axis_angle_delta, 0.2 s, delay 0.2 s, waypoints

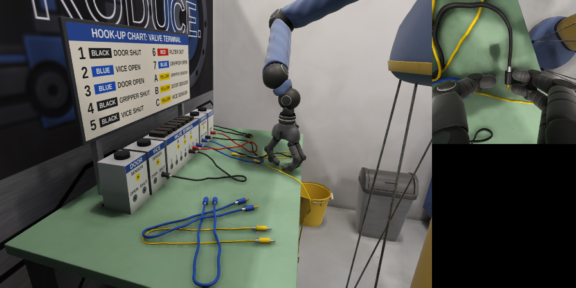R 384 -340 859, 1 -1 -100, -65 76 -1, 27, tips 0 -26 158, 15 24 160, -15 24 160. Base. Camera 673 595 1287, -3 -94 -33, -100 3 0

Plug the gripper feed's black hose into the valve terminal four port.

position: 0.2 -0.4 0.0; rotation: 0.54 0.38 -0.75 0.1; gripper: 2.8; thumb: 0.0 0.0 0.0; index: 0.0 0.0 0.1; middle: 0.0 0.2 0.0
base: 0.0 0.0 0.0
